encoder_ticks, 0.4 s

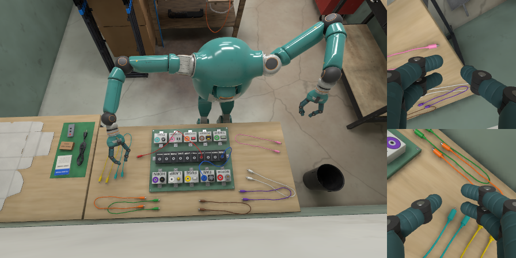R joints -22 97 26 85 136 -28 13, 526 -600 967, 80 15 -58, 47 -77 44, 21, tips 0 -20 146, 12 19 147, -12 18 146. L joints 82 140 -55 134 -62 63 80, 330 416 1057, 34 -2 -94, 50 85 16, 20, tips 0 19 145, 12 -18 147, -12 -18 147. Torso joints 434. Base. Camera 760 -213 1951, -38 1 -93, 4 100 -1
1798,3153,2340,3010,3596,1731,2195,21,0,-20,146,12,19,147,-12,18,146,2976,3645,1421,3575,1337,2770,2954,20,0,19,145,12,-18,147,-12,-18,147,434,0,0,2048

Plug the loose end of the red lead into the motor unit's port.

1799,3152,2340,3008,3597,1729,2193,21,0,-20,146,12,19,147,-12,18,146,2976,3644,1423,3576,1337,2770,2956,20,0,20,146,12,-18,147,-12,-18,147,434,16,-43,2047
